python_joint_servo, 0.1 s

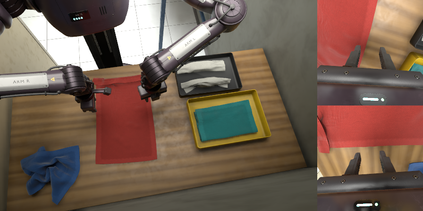R joints 91 33 -116 124 -68 -13 98, 321 -111 108, 0 0 -100, 98 -18 0, 42. L joints 85 41 -107 117 -74 -12 -14, 369 144 111, -1 1 -100, -3 100 1, 42. Torso joints 804. Base. Camera 701 29 1012, -30 14 -94, 32 95 3
right.servo_j([1.581, 0.582, -2.021, 2.164, -1.195, -0.235, 1.714])
right.gripper.move(0.042)
left.servo_j([1.485, 0.721, -1.866, 2.044, -1.292, -0.216, -0.241])
left.gripper.move(0.042)
torso.move(0.804)
base.move(0.000, 0.000, 0.000)

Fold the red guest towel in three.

right.servo_j([1.585, 0.585, -2.023, 2.132, -1.185, -0.221, 1.680])
left.servo_j([1.467, 0.702, -1.848, 2.005, -1.292, -0.220, -0.103])
